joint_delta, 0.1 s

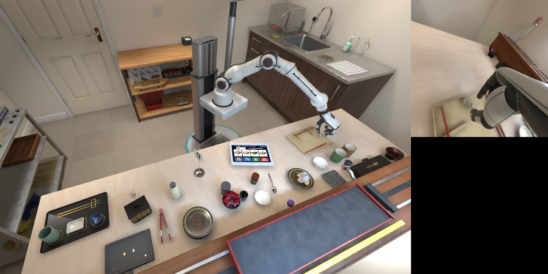R joints -24 46 77 -6 23 -5, 763 340 54, -1 -1 -100, 91 41 -1, 19, tips 22 37 176, 21 93 178, 9 61 106, -15 57 94, -31 55 85. Torso joints 423. Base. Camera 922 -929 985, -53 46 -72, 65 76 0

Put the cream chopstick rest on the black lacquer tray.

R500500500500500500485t501514497i502486497m500500497r500500497l501500497 B500500500
